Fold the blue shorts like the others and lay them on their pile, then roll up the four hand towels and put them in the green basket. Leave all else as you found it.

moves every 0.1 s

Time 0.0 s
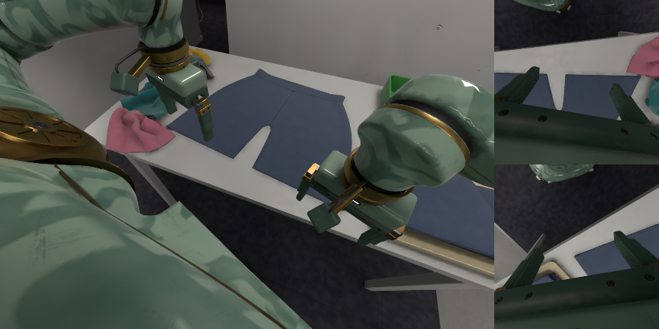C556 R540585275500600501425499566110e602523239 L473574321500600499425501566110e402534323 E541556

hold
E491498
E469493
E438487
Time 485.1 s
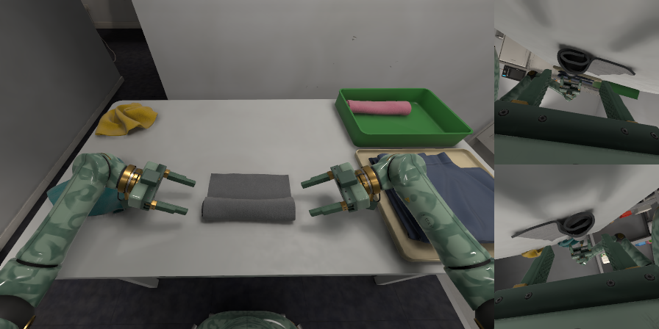C552 R542613307411545493500484401075e610597241 L467614308589545492501517599076e400600243 E500552

R501500500454524496500e515487503 L500499500455476504500e485489503
R500499499454524496500 L499500500455476504500
R500499499454523496500 L499499499454476503500
R501499500454523496500 L500499500454476503500
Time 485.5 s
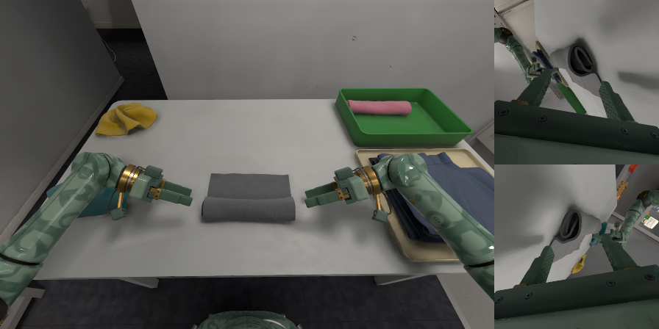C552 R542612307411545493467427440075e617591243 L467614308589545492468573560076e393594244 E500552

R501500500454524496500 L500499500454477504500
R500500500455524496500 L500500500454477504500e489487505
R500499499455524496500 L499499499454476504500
R501499499454524496500 L499499499454476504500
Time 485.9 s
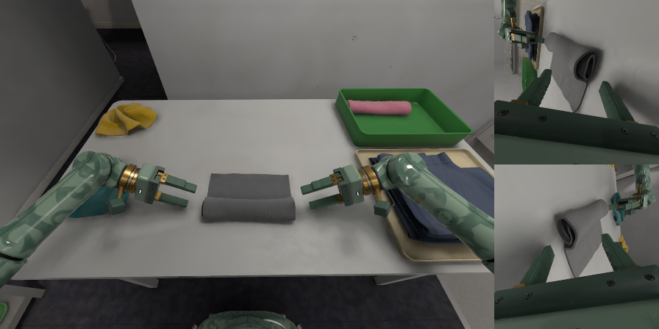C552 R542613307411546493454412513075e622584245 L467614308589545492454588487076e387588246 E500552

R501499500454524496500 L500499500455476504500
R500500500454523496500 L500500500455476504500
R500500499454523496500 L500500500454476504500
R500500499454524496500 L500499499454476503500
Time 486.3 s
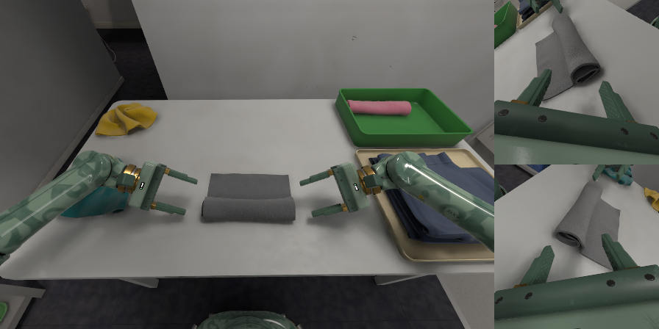C552 R542613307411546493466448579075e625578248 L467614308589546492466552422076e383582249 E500552

R500499500454524496500 L500499499454476504500
R501499500458522496500 L500499500457478504500
R501499500473514498500 L499499500474486502500
R500500499 L499499500491495500500
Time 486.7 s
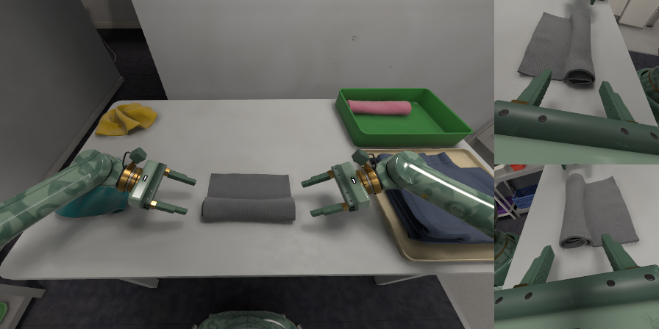C552 R542613307411545493493502600075e627574250 L467614308589545492492498400076e381577251 E500552

L500500499499499500500
hold
R500499500
R499500499 L501500500
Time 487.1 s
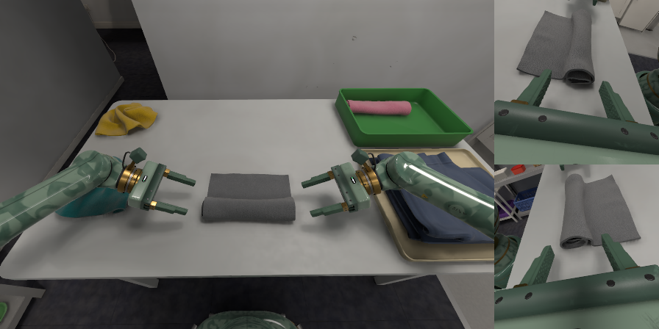C552 R542613307411545493493503600075e627574250 L467614308589545492492497400076e380577251 E500552

R496503498501502500500 L504503499501499499500
R493508496501503501503 L508507497501497499500
R488512496502505502500e496513491 L513512495502496498500
R482514496503506503500 L517514495503495497500
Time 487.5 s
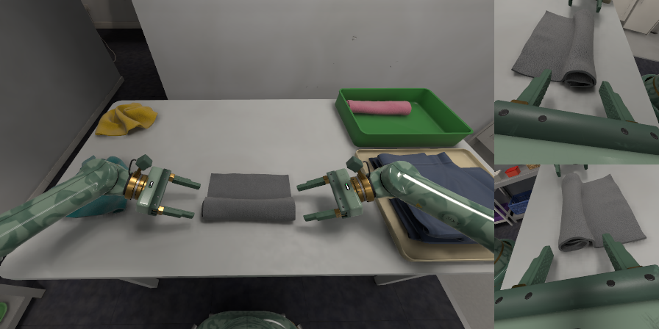C552 R538617306410543499499501600078e626576248 L471618306590543497497499400076e381579249 E500552

R478514496502504503500 L521515496502497497500e512519494
R478513497501501503500 L522512497500499497500
R481509499500500503500 L519509499500500498500
R486505500 L513505501500500498500
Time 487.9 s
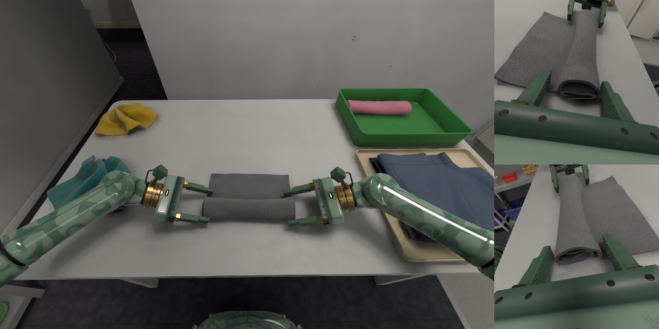C552 R529622305408539501501500600078e622583247 L479623306592540499498500400076e387586248 E500552

R493502500 L507502500
hold
hold
hold
hold
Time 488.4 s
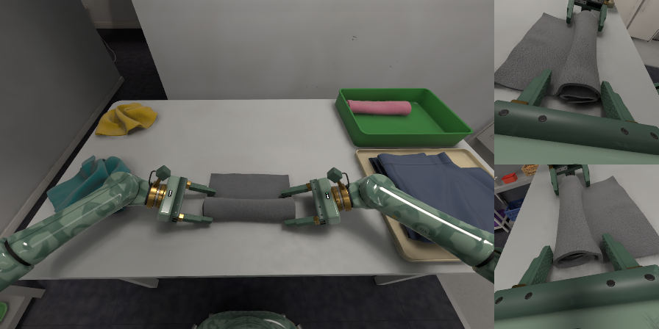C552 R528622305408539501501500600078e621584248 L481623306592539499499500400076e388588249 E500552

R500500500500500500488 L502500500500500500491
R500501500500500500475 L504500500500500500478
hold
R500501499 L501499500501500500497
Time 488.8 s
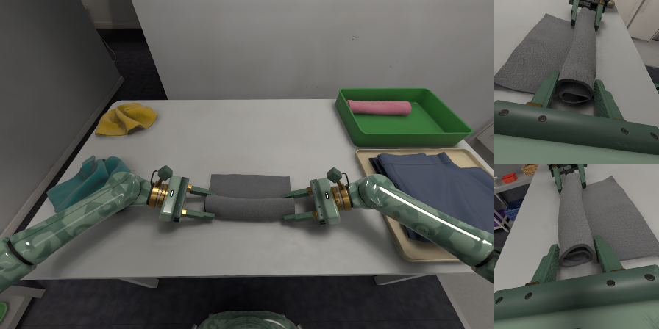C552 R528622305408539501501500600053e621585248 L482623306592539499499500400051e388588249 E500552

R500500499
hold
R500499500500500500490 L500500499500500500490
R500500500500500500490
